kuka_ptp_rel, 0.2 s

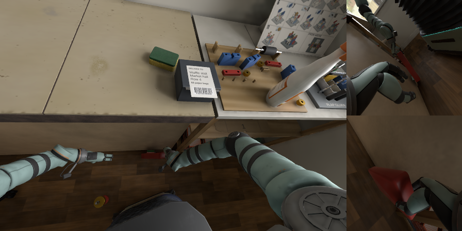R joints 57 38 -95 78 18 -58 124, 412 -183 237, -23 -4 -97, 97 -5 -23, 0, tips 15 29 103, 16 44 104, 2 41 102. L joints 73 34 -107 44 -16 50 29, 489 141 289, -3 -19 -98, 17 97 -19, 35, tips 12 -15 104, 18 -63 105, 4 -63 105. Torso joints 22. Base. Head -22 36. Camera 318 -33 1056, 37 -30 -88, -33 -93 18

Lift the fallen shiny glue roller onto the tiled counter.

R: PTP_REL {A1 1.41, A2 0.78, A3 -1.69, A4 -0.94, A5 -1.97, A6 4.51, A7 -3.88}
R: GRIP(0.0)
L: PTP_REL {A1 0.00, A2 0.03, A3 0.01, A4 0.06, A5 0.01, A6 -0.04, A7 0.00}
L: GRIP(35.4)
